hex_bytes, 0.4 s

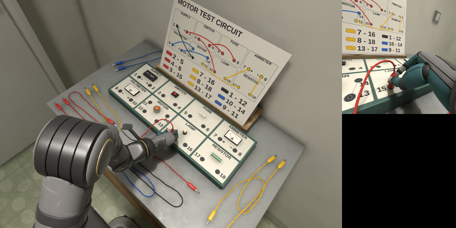R 33 683 361, 29 70 65, 93 -37 -2, 1, tips 19 30 104, 14 50 106, 5 38 53. Base. Camera 744, 4 84 54, 100 -4 0

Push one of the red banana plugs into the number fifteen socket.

803803803800800800DE97DE78D8057F18697F680080681B800800800
